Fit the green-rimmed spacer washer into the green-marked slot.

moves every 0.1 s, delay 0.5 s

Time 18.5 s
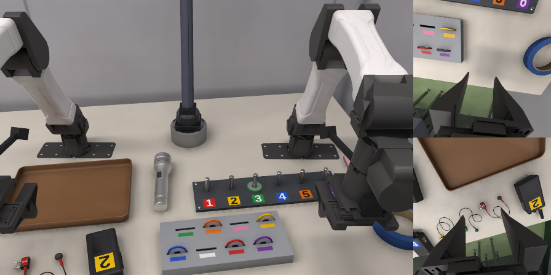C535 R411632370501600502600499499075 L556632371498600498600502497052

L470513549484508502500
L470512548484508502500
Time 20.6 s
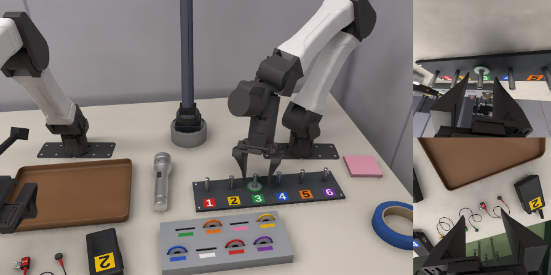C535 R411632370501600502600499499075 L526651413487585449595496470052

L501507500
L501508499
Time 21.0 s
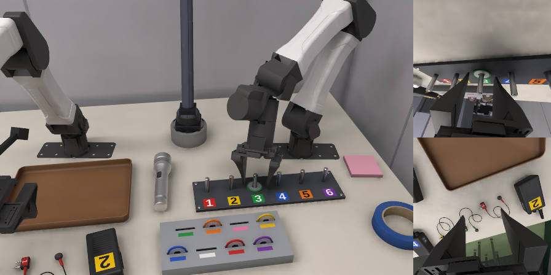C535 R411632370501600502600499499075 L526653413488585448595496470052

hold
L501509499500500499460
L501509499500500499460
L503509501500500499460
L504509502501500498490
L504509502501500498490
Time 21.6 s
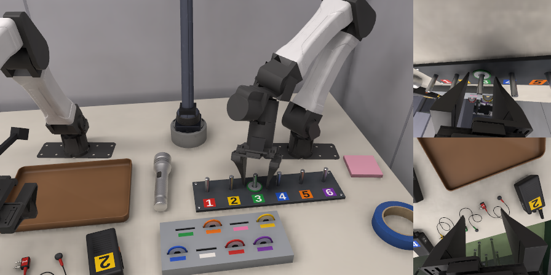C535 R411632370501600502600499499075 L525653413487585448595496470052

L504509502501500498490
hold
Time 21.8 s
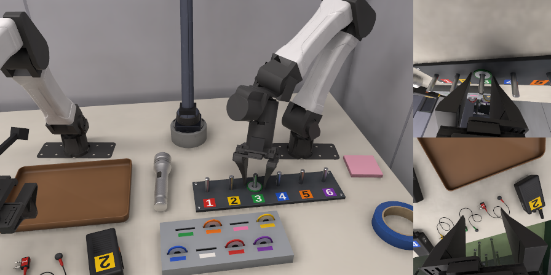C535 R411632370501600502600499499075 L525653413487584448595496470036

hold
hold
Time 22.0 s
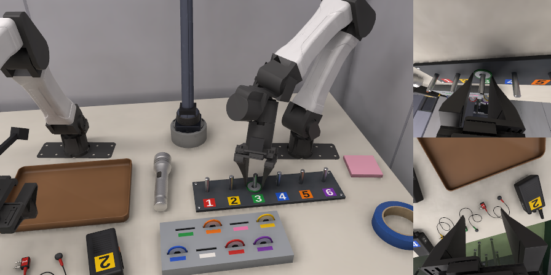C535 R411632370501600502600499499075 L525653412486584448595496470035

hold
R506497502499498498500 L501498500500499499500
R515494504498495495460 L499487497499499501500
R525489506497491491460 L499475497
R535484507495487487460 L496467497
R542480508493486485482 L493466496496501503500
R544479510493486484500 L491472495494501503500
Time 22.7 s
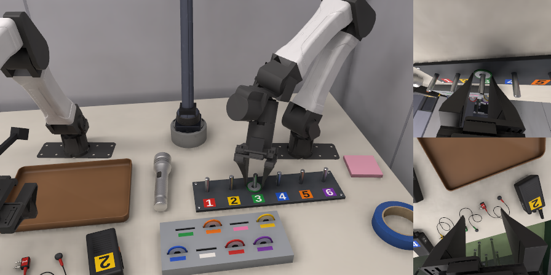C535 R411632370501600502600499499075 L525653413486584448595496469035

R544479510493485484500 L484478491489503505500
R544480510494485484500 L475480487483506508500
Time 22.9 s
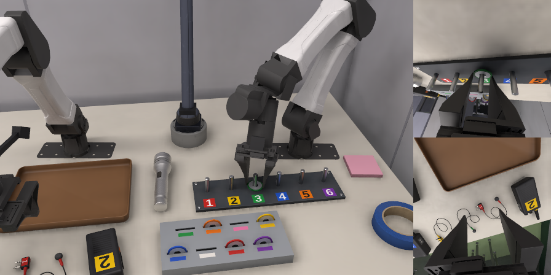C535 R414631370505600502600495502057 L525652413488585448595496470035

R543480510493485485500 L470479485480507509500
R543478509492485485500 L470481486480507508500
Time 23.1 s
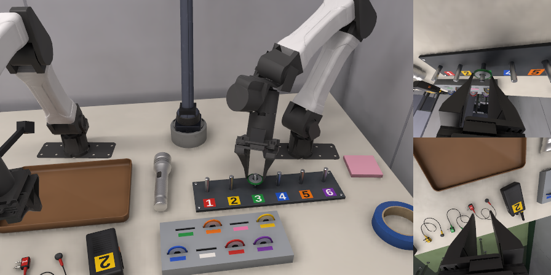C535 R421629371514599500598486511027 L525646412487584448595496470035

R544476508492485484500 L471484486481506506500
R544476509493485484500 L472486487481506506500
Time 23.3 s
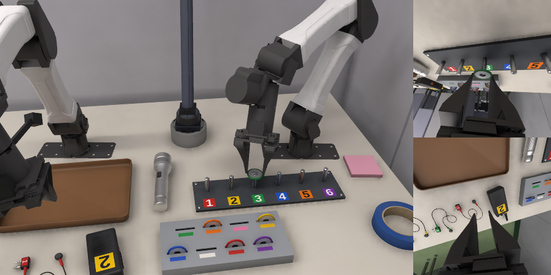C535 R430625373524597497595477520027 L524642412486583445595495469035

R544474507492485484500 L471486487481506506500
R543472507491485483500 L471486487481507506500
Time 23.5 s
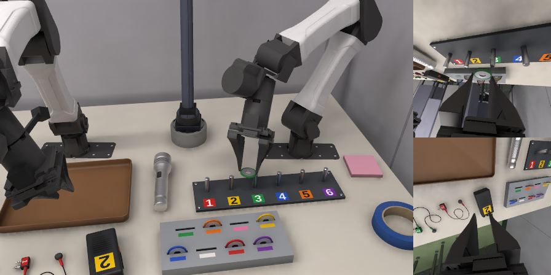C535 R438622375534594497590468530027 L519638409479575437594497465035

R543473507491485483500 L470486487480507506500
R543477510492485483500 L471485487480507507500
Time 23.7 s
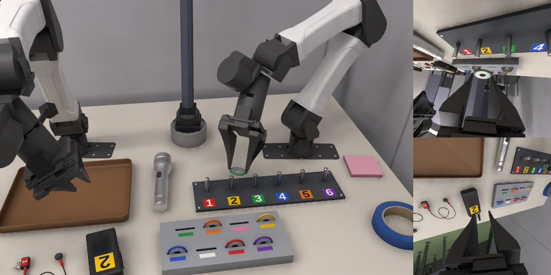C535 R446618376543590497583461540027 L513635407473565429592497461035

R545486515493486484500 L471484488481507507500
R545495520494487485500 L473484489482506507500
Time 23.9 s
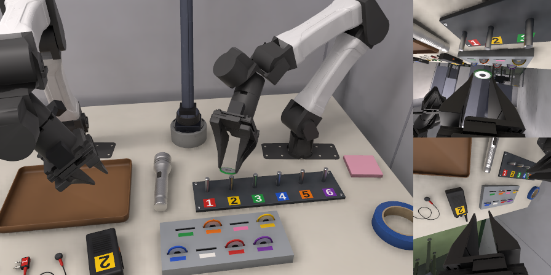C535 R454615378552585500575454548027 L507631404467554422591496458035

R536500521496489488500 L478488492486505505500
R526500518498492491500 L485493495490504503500
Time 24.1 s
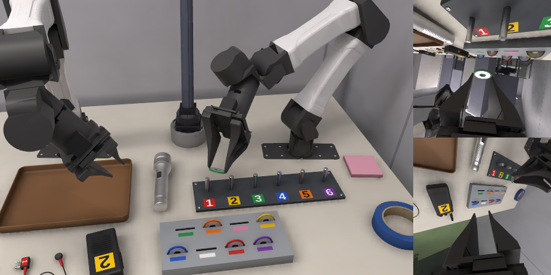C535 R462611380561580502565449556027 L502628401461542418589494455035

R514498511 L492497499495503502500
L496500501
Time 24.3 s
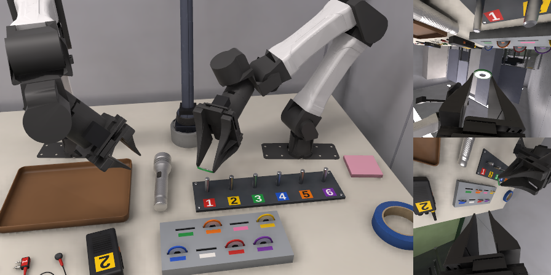C535 R470609382568573506554445563027 L496625399455529415587492452035

hold
hold
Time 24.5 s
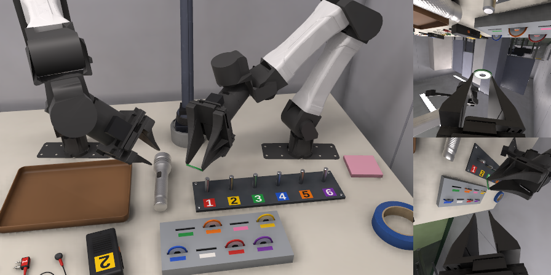C535 R479609385574567509543443570027 L491622397451517414586491449035

R505503506499500499500
R509510508
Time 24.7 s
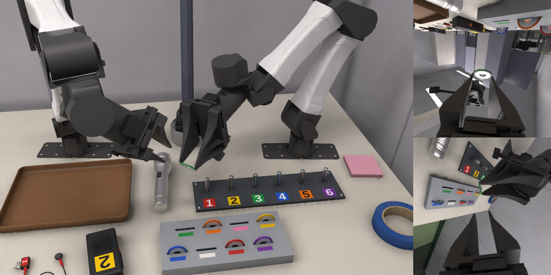C535 R483609388576563512538442572027 L488620396449511415585489448035

R512517511499500500500
R513520512
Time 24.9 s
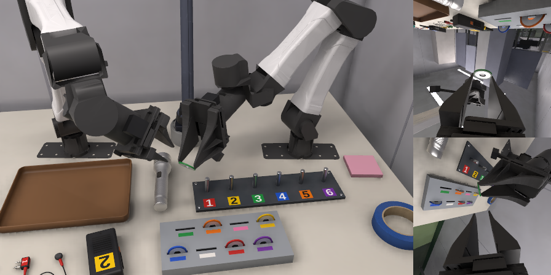C535 R484609388576563512538442572027 L488620396449510415585490448035

R512520513
R510516512
R506510509
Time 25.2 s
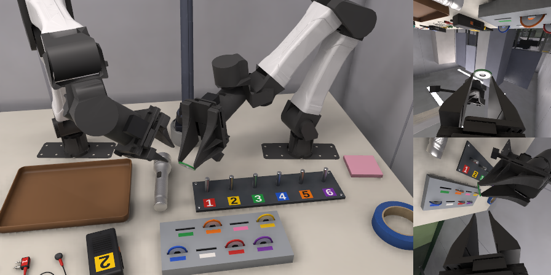C535 R484610388577563512537442572027 L488620396449510415585490448035

R504505507498501499500
hold
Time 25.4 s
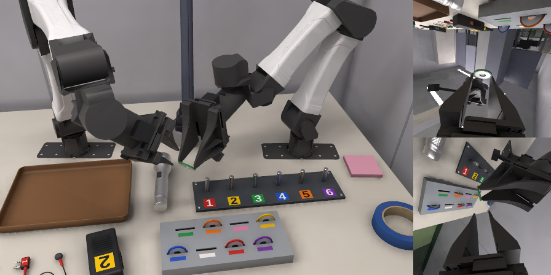C535 R486614390577563512537441572027 L488620396449510415585490448035

hold
R500498501499500500500
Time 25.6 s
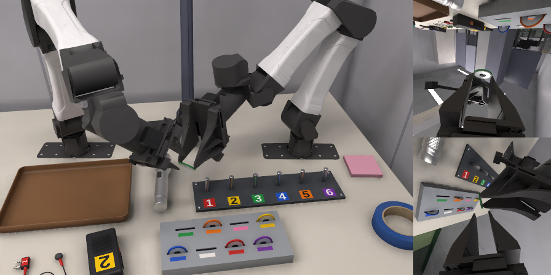C535 R489618392576563512537441572027 L488620396449510415585490448035

hold
hold
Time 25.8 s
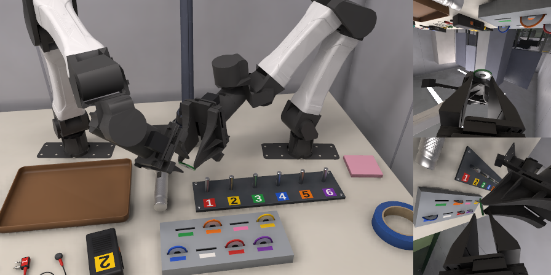C535 R490621394576563512537441572027 L488620396449510415585490448035

R500498502499500500473
hold
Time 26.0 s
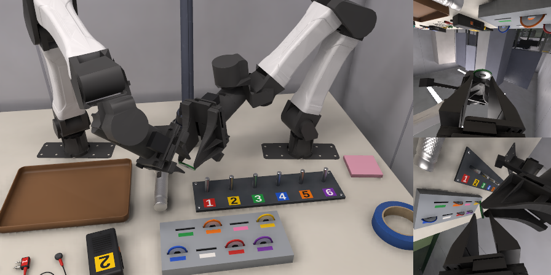C535 R491622395577563511537442572027 L488620396449510415585490448035

hold
hold
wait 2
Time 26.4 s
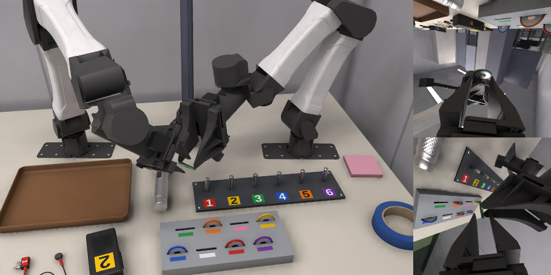C535 R491622395577563511537441572027 L488620396449510415585490448035

L498502501499501499515
hold
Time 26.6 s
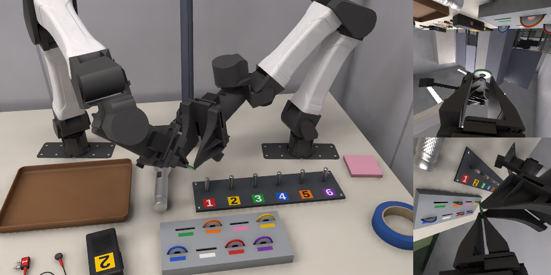C535 R491622395577563511537441572003 L488620396449510415585490448035

hold
hold
L501499505500501500500
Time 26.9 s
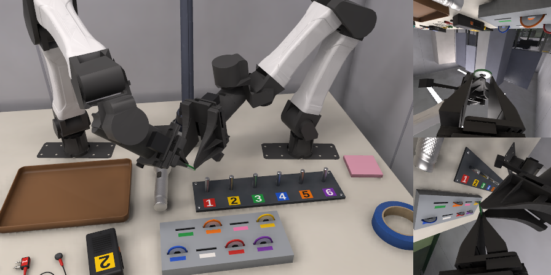C535 R491622395577563511538441571003 L488620396449510415585490448035

R500498502499500500500 L506493511501500500500
R500500500498498501500 L512483520501499501500
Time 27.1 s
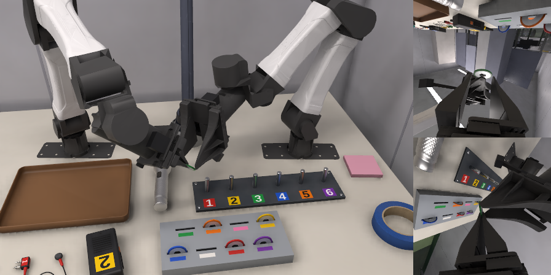C535 R491622395577563511538441571003 L488620396449510415585489448050

R500503498497496502500 L516471530
R501505494494493503500 L516466532
